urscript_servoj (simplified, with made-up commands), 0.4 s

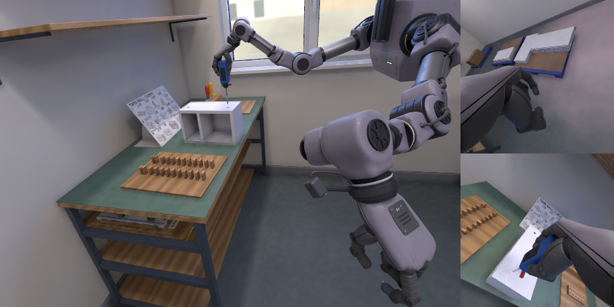R joints 68 -8 61 -13 -93 11, 730 -215 1185, 0 0 -100, 99 -17 0, 36, tips 15 22 124, 23 73 126, 5 73 125, -13 73 122, -33 69 109. L joints 43 53 48 7 -101 84, 385 795 1037, 8 -11 -99, 55 -82 14, 14, tips 15 -26 108, 23 -66 109, 5 -44 74, -11 -40 66, -27 -37 59. Torso joints 479. Base. Camera 546 1068 1417, 14 -87 -47, -99 -10 -11
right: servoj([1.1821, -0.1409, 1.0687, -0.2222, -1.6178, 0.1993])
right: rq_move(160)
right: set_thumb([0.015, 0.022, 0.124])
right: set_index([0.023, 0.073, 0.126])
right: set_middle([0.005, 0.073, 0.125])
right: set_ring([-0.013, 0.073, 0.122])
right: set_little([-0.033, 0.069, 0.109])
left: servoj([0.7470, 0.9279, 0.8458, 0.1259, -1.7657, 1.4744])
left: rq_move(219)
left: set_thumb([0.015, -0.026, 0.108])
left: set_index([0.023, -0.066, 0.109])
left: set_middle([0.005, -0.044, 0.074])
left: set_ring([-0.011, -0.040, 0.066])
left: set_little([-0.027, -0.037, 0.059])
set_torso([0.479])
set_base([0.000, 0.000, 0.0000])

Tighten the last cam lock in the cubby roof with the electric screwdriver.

right: servoj([1.1847, -0.1461, 1.0582, -0.2346, -1.6134, 0.1962])
right: rq_move(199)
right: set_thumb([0.019, 0.061, 0.109])
right: set_index([0.022, 0.050, 0.119])
right: set_middle([0.005, 0.064, 0.122])
right: set_ring([-0.014, 0.066, 0.120])
right: set_little([-0.033, 0.070, 0.109])
left: servoj([0.7501, 0.9266, 0.8425, 0.1232, -1.7650, 1.4729])
left: set_thumb([0.016, -0.026, 0.108])
left: set_ring([-0.012, -0.040, 0.065])
left: set_little([-0.027, -0.038, 0.058])
set_base([0.000, 0.000, 0.0003])
